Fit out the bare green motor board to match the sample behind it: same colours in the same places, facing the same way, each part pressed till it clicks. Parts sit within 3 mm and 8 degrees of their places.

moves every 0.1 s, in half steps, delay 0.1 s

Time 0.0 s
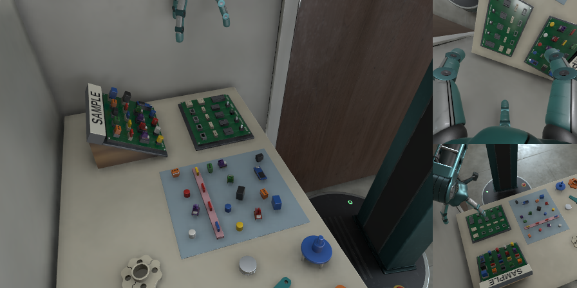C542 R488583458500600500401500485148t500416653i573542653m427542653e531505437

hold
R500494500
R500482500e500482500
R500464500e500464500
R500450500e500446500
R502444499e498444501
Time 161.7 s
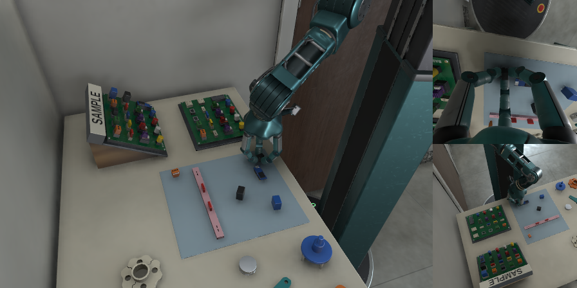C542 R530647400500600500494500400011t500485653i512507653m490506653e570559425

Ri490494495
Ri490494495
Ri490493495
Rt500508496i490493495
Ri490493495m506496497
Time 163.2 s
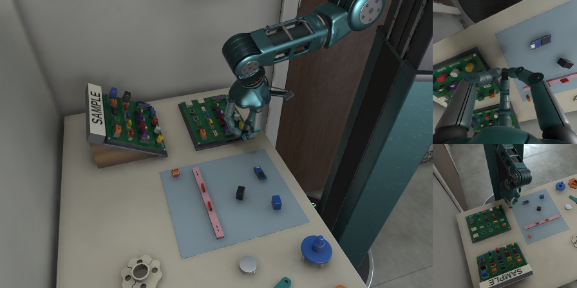C542 R517634412487599494435487425008t500486653i511507653m491505652e574559420

R439500558486570529500i489491493
R434500563485570529500i489491493m507495496
R429500566484568528500i489490493
R425500570484568516500i489490493
R423502571484568496500i489490493
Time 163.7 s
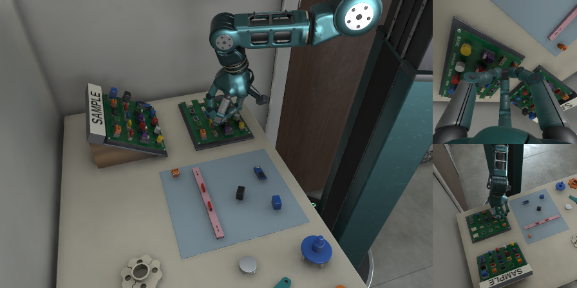C542 R500634428462592497410462478009t500486653i511507653m491505652e567560416

R434506563482558473500i489490493
R452508548484544456500i489490493
R468512532487528450500i489490493
R482516517491514452500t501510495i489490493m507496496
R494516506493504463500i489490493
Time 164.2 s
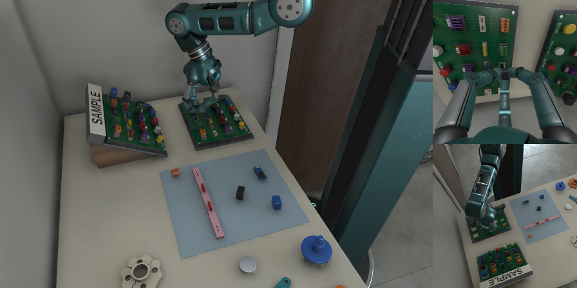C542 R487637441489599497403490521009t500486653i511507653m491505652e532554427

R502510499495500480500i489490493
Rt501510495i489490493
R503502498t501510495i489490493m506496496
Rt501510495i489490493
Rt501510495i489489493
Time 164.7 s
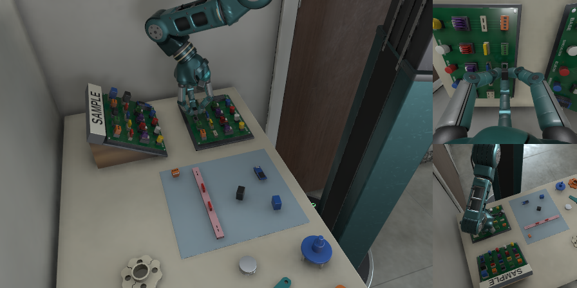C542 R487638441501600494402503521009t500486653i511507653m491505652e524550430

Rt501510495i489489493
R499504498502500499500t501511495i489489493m506496497
R501510497503502501500t501511495i489489493
R501512497504504502500t501511495i489489493m506496497
R501512497t501511495i489489493m506496497
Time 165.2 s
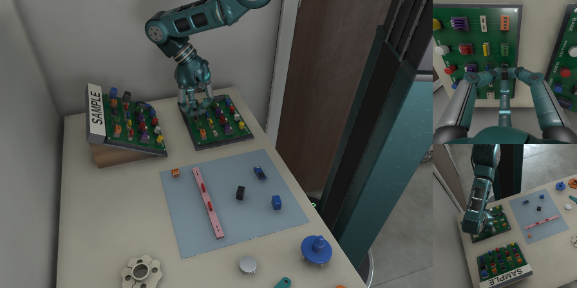C542 R487640440501600495402502522009t500486653i511507653m490506652e524550429

R501510497t501511495i489489493
R500510500t501511495i489489493m506496497
R498508501t501511495i489489493m506496497
Rt501511495i489489493m506496497
R500504500t501511495i489489493m506496497
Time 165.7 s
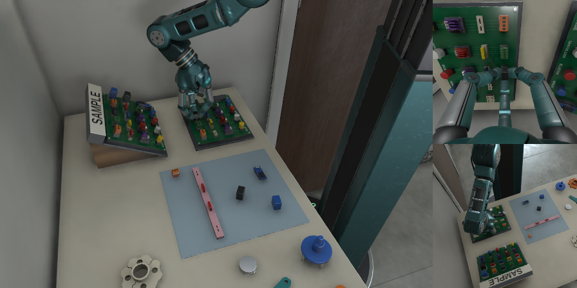C542 R487642440501600496403502523009t500486653i511507653m490506652e523549430

Rt501511495i489489493m506496497
Rt501511495i489489493m506496497
R500502500t501511495i489489493m505496497
R500496500t501511495i489489493
R500490500t501511495i489489493
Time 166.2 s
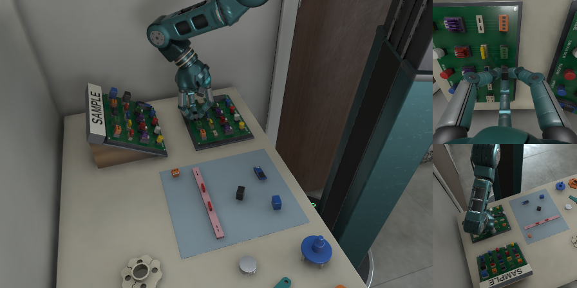C542 R487642440501600496403502523009t500486653i511507653m490506652e523550430

R502490499t501511495i489489493
R502496499t501511495i489489493
R502504499t501511495i489489493
R500508500t501511495i489489493
R500510500t501511495i489488493
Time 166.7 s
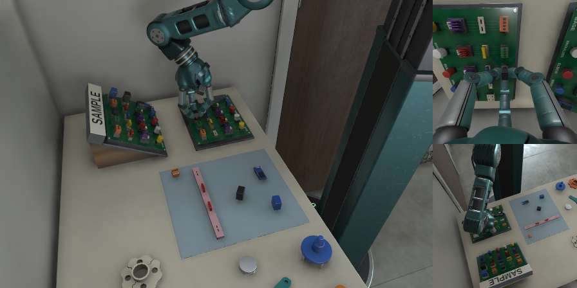C542 R487641440501600496403501523009t500486653i512507653m490506652e524550429

R497508499t501511495i490488493m505497497
Rt501511495i490488493
R500504500t501511495i490488493
Rt501511495i490489493
Rt501511495i490489493
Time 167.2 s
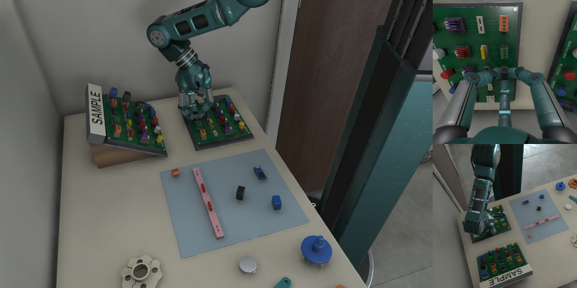C542 R487642440501600496403501523009t500486653i511507653m490506652e523550430

R499502498t501511495i490489493
R499496498t501511495i490489493
R500488500t501511494i490489493
R500482500t501511494i490489492
R502484499t501511495i490489493
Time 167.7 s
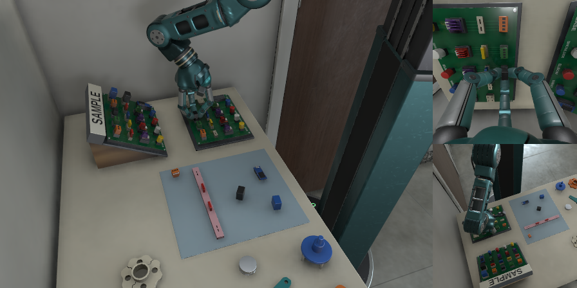C542 R487640440500600496403501523009t500486653i511507653m490506652e525551429

R502490499t501511495i490489493
Rt501511495i490489493
Rt501511495i490489493
Rt501511494i490489493
Rt501511494i490489493
Rt501511495i490489493
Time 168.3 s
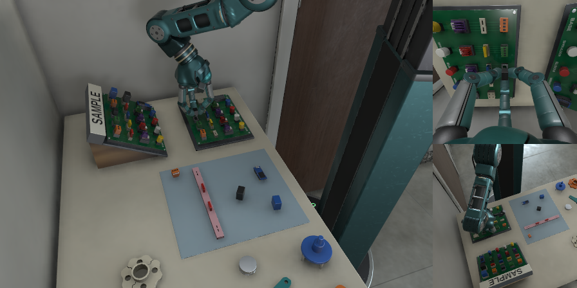C542 R487638440501600496403502523009t500486653i512507653m490506652e526551429

R500502500502498499500t501511495i490489493
R499510503503496501500t501511495i490489493
R499514503503496501500t501511495i490489493
R498512501t501511495i490489493
R500510500t501511495i490489493
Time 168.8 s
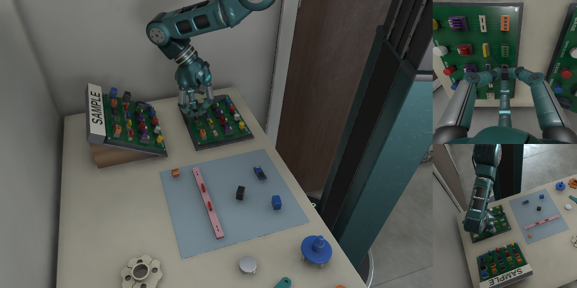C542 R487640440500600497402501521009t500486653i512507653m490506652e524550429

R500510500t501511494i490489493
R502508499t501511494i490489493
R500504500t501511495i490489493
Rt501511495i490489493
Rt501511495i490489493
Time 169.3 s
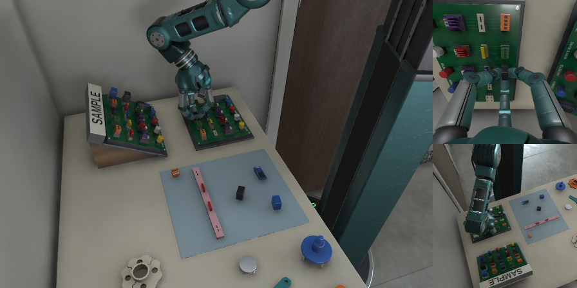C542 R487642440500600497402501521009t500486653i512507653m490506652e523550429

Rt501511495i490489493
Rt501511495i490489493
R500504500t501511495i490489493
R500506500t501511494i490489493
Rt501511494i490489493
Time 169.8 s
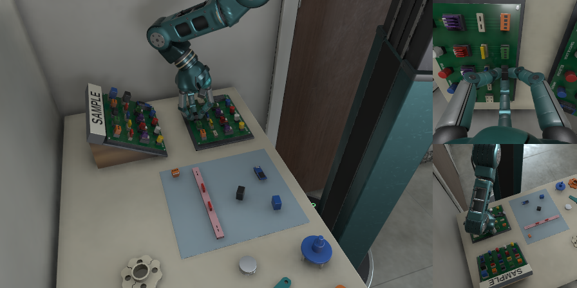C542 R487643440500600497402501521009t500486653i512507653m490506652e522549429

Rt501511494i490489493
Rt501511495i490489493m504497497
Rt501511495i490489493m504497497
Rt501506497i494493496m503498498
Rt500501499i499499499m501500500
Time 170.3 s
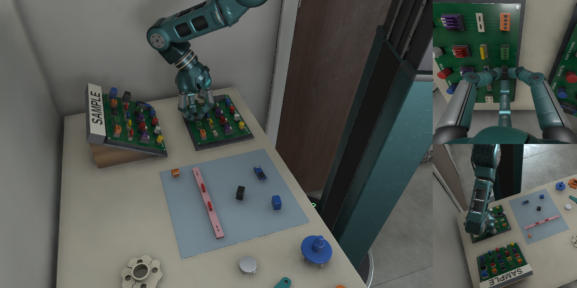C542 R487643440500600497402501521009t500486653i512507653m490506652e522549429

Rt500499500i501500500m499500500
Rt500499500i501501500m499501500
Rt500498500i501501500m498501500
Ri502501499m497502500
Rt500496499i503502499m496502500
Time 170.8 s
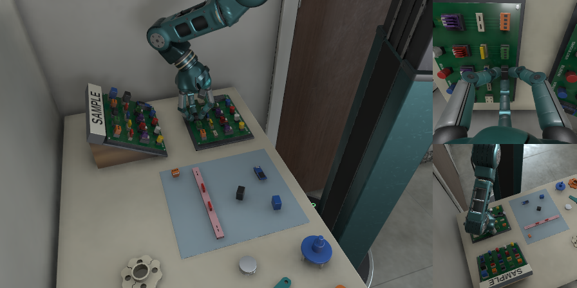C542 R487643440500600497402501521014t500483653i514508653m488507652e522549429

Ri503502500
Rt500499500m497502501
hold
R500496500
R499486498
R501478497t500504500i496498500m504498500
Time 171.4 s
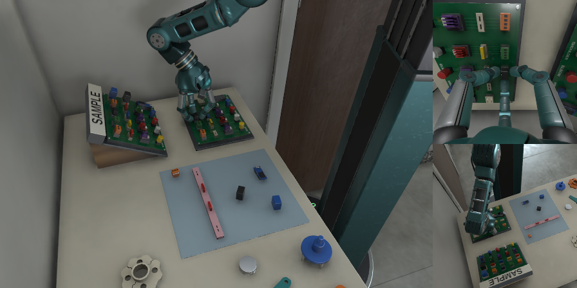C542 R487642440500600497402501521021t500481653i517510653m484509652e523550429

R501476497t500505500
R502482499t500505500i495497500m505497500
R501490497t500505500i495497500m505497500
R501498497503500501500t500505500i495497500m505497500
R501500497t500505500i495497500m505497500
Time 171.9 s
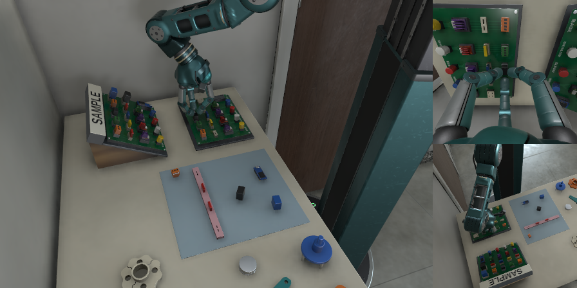C542 R487638440500600497402501521008t500488653i511506653m490506653e527552428

R501500497503500501500t500505500i495497500m505497500
R501500497503500501500t500505500i495497500m504497500
R501502497t500507497i491495495m509495495
R500506500502500499500t500506497i493496496m507496496
R500512500m507496496
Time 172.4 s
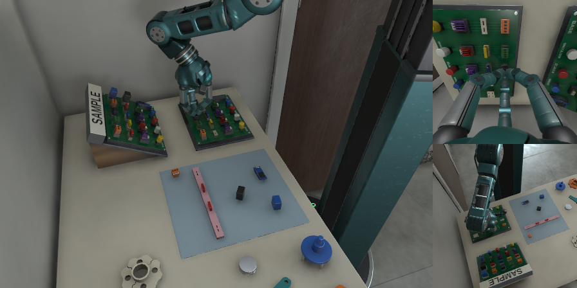C542 R488638439500600500402500521000t500493653i507504653m494504654e527552427

R500516500t500508497i491495495m510494495
R500520500t500518489i478487484m522487484
R500520500t500527481i467481471m533481471
R500522500t500529479i465480468m535480467
hold
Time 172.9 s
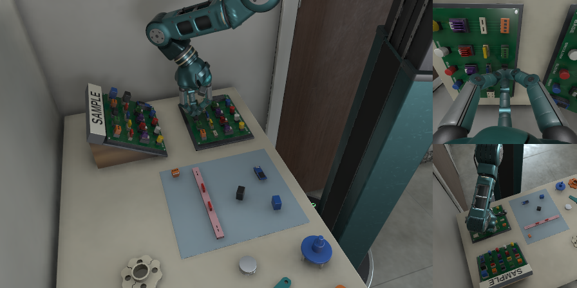C542 R487639440500600500402500521000t500494652i506503652m495503652e526551427

hold
R492498491497486495500m534480469
R482480480496468489500t500521485i473484476m528484476
R471474468496448489500t500504494i491495491m509495491
R471480457495432491500t500489500i508505499m492505499
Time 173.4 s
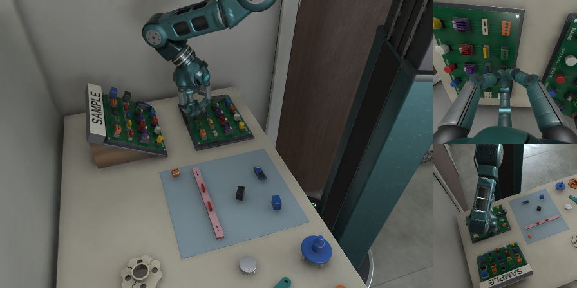C542 R485637437505600499400505507000t500494652i506503652m495503652e521549425

R479490447495424496500t500487501i511507501m489507501
R485496446496422500500i510506502m490506502
R492500445495422503500
R493500447495422503500
R494500446498422504500
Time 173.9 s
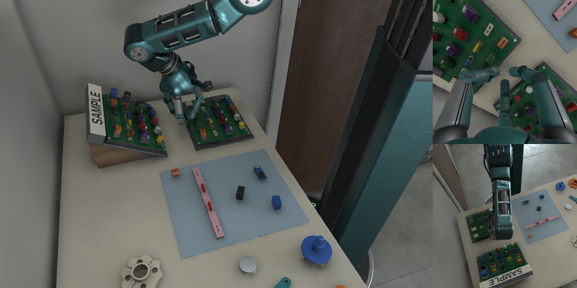C542 R480635424507600499418505443021t500480653i516509652m484509653e522550415

R499500445498422504500
R502502446496422505500
R502500446496422505500
R502500446498422504500
R500500447498424504500
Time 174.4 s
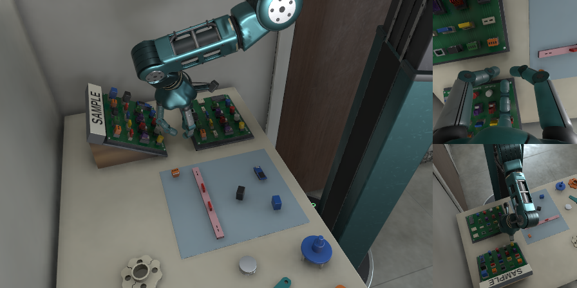C542 R480635410504600500474502403022t500480653i517510653m483510653e534555409

R498502448498424504500
R497502446498422504500
R497502446498422504500
R495500447498422504500
R494500448497426502500
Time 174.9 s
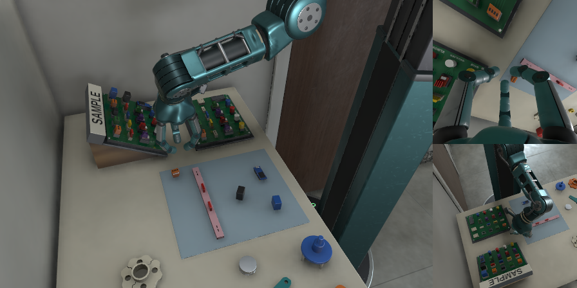C542 R479635396501600501542500409022t500480653i517510653m483510653e543557407

R493504451498430501500
R492510461498444501500
R494516473498460501500
R498514488498480501500
R500510496
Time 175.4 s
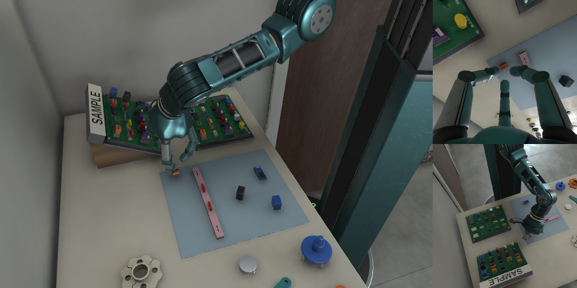C542 R478637386501600501580500440022t500480653i517510653m483510653e545558407

hold
hold
hold
R504516507500500500500
R504530511500498500500
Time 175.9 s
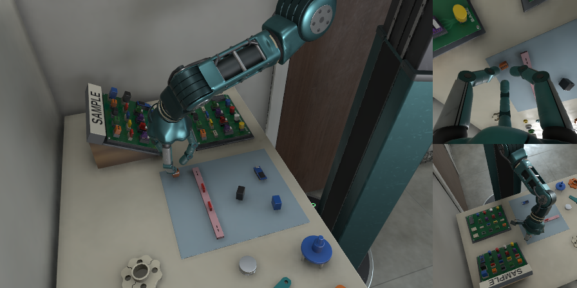C542 R478639387500600500581500441022t500480653i517510653m483510653e545558407

R503534510
R500528504
R498524501
R500520500
R500512500
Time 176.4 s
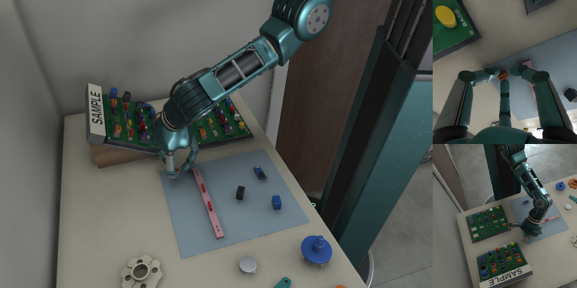C542 R478646388500600500581500442022t500480653i517510653m483510653e543557406

hold
hold
Rt500503500i497498500m503498500
Rt500505500i495497500m505497500
Rt500505500
Rt500505500i495497500m505497500
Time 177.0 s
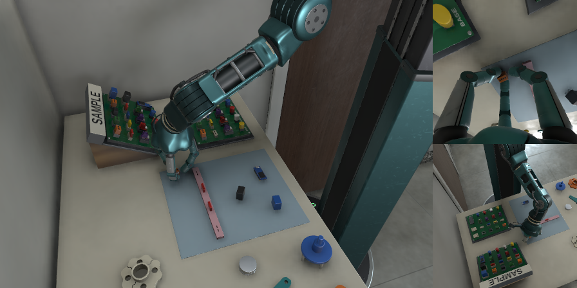C542 R478647388500600500581500442014t500484653i513508653m487508653e543557406

Rt500501500i495497500m501500500
Ri495497500
Ri497498500
Rt500506498i496498498m507496497
Rt500509496i493496495m512493494
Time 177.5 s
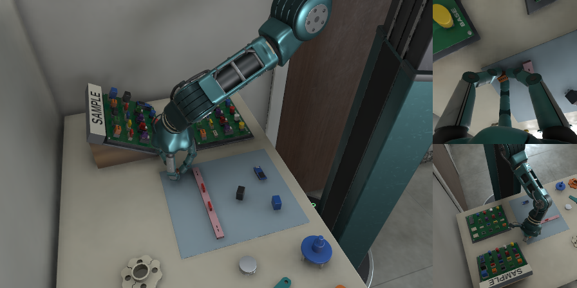C542 R478647388500600500581500442010t500485653i509505653m487508653e543557406

hold
Rm510494495
Rt500507497
hold
hold
